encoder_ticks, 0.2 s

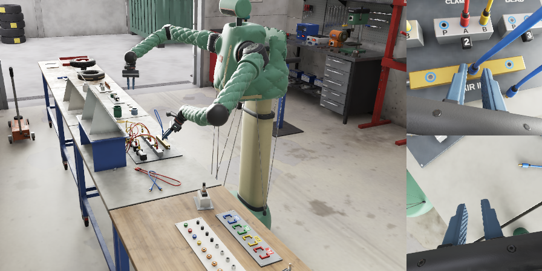R joints 99 77 -112 117 96 -61 -32, 656 -413 1095, 12 31 -94, 93 -36 0, 21. L joints 64 37 -110 126 9 -71 90, 569 7 883, 60 -24 -76, -36 -93 1, 21. Torso joints 846. Base. Camera 1396 2229 1866, -41 -83 -38, -90 43 2
3178,2922,775,3383,3137,1358,1687,21,2780,2466,797,3483,2152,1246,3072,21,846,0,0,2048

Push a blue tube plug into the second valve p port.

3177,2923,774,3384,3136,1359,1688,21,2797,2477,797,3529,2168,1213,3076,21,847,0,0,2048
